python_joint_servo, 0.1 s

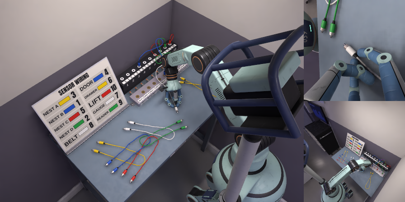R joints 14 53 79 14 81 12, 424 -54 18, -54 35 -76, 64 -42 -65, 23, tips 0 28 103, 14 7 147, -13 7 147. Torso joints 287. Base. Camera -89 673 1240, 41 -43 -80, -72 -70 0
arm.servo_j([0.236, 0.917, 1.372, 0.242, 1.416, 0.209])
arm.gripper.move(0.023)
arm.move_thumb(0.000, 0.028, 0.103)
arm.move_index(0.014, 0.007, 0.147)
arm.move_middle(-0.013, 0.007, 0.147)
torso.move(0.287)
base.move(0.000, 0.000, 0.000)

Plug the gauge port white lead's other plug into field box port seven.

arm.servo_j([0.235, 0.928, 1.371, 0.242, 1.405, 0.209])
arm.gripper.move(0.013)
arm.move_thumb(0.000, 0.028, 0.101)
arm.move_index(-0.002, 0.005, 0.140)
arm.move_middle(0.003, 0.004, 0.139)
